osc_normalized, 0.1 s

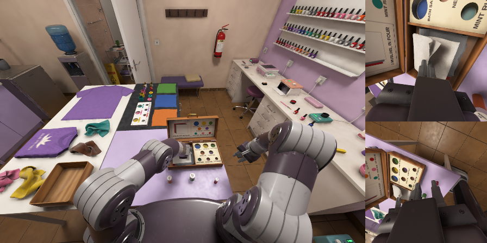R 350 -347 1019, 20 15 -97, -83 -49 -25, 28. L 484 -35 894, 49 0 -87, -87 4 -49, 2. Base. Camera 23 -7 1661, 70 -4 -71, -6 -100 0

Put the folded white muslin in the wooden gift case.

[0.000, 0.000, 0.000, 0.000, 0.000, 0.000, 0.41, -0.015, -0.001, -0.009, 0.000, -0.006, 0.001, 1.00, 0.000, 0.000, 0.000]
